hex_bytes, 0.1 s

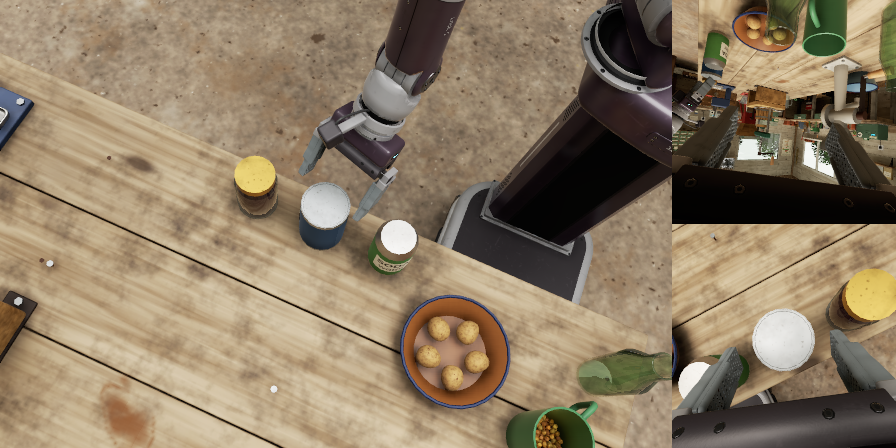R 63 756 329, -32 87 -36, -75 0 66, 94. L 506 616 62, -86 51 -5, 3 -5 -100, 94. Camera 901, 8 94 34, 100 -8 0

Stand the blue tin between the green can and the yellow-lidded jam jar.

82B8067278008008000008017FE7FB800800800000
